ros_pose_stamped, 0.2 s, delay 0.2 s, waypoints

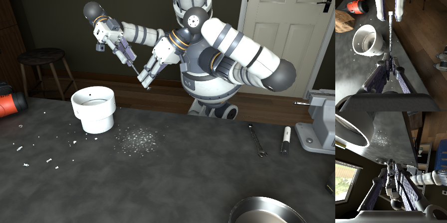R 437 108 185, -10 86 -50, -93 -26 -25, 20. L 419 205 141, 47 -40 -78, -88 -32 -37, 5. Camera 738 812 460, -46 -70 -54, -84 55 0
right_pose: {position: {x: 0.4372, y: 0.1076, z: 0.1853}, orientation: {x: -0.726, y: 0.472, z: 0.321, w: 0.384}}
right_gripper: {position: 0.0204}
left_pose: {position: {x: 0.4192, y: 0.2049, z: 0.1411}, orientation: {x: 0.741, y: -0.584, z: 0.330, w: 0.013}}
left_gripper: {position: 0.0049}

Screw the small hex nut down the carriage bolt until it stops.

right_pose: {position: {x: 0.4372, y: 0.1076, z: 0.1853}, orientation: {x: -0.864, y: 0.063, z: 0.097, w: 0.490}}
left_pose: {position: {x: 0.4189, y: 0.2048, z: 0.1406}, orientation: {x: 0.743, y: -0.584, z: 0.326, w: 0.012}}
left_gripper: {position: 0.0003}
